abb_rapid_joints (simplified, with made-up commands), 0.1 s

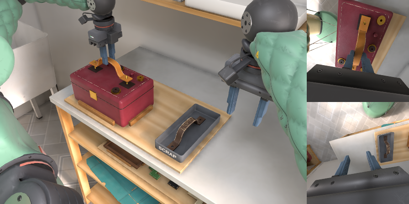R joints 123 73 -86 125 -60 113 -131, 503 -381 312, 0 0 -100, -16 99 0, 50. L joints 117 53 -90 133 116 -94 0, 508 168 210, 0 0 -100, 99 16 0, 23. Torso joints 475. Camera 61 -595 708, 51 59 -63, 75 -66 -1
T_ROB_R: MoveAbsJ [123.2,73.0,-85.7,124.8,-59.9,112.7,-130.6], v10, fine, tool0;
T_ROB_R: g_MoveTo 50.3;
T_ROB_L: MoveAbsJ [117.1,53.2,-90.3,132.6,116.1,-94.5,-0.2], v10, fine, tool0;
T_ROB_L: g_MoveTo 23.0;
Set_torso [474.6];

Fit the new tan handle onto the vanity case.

T_ROB_L: MoveAbsJ [116.7,53.4,-90.5,133.0,115.6,-94.3,-0.1], v30, fine, tool0;
T_ROB_L: g_MoveTo 0.0;
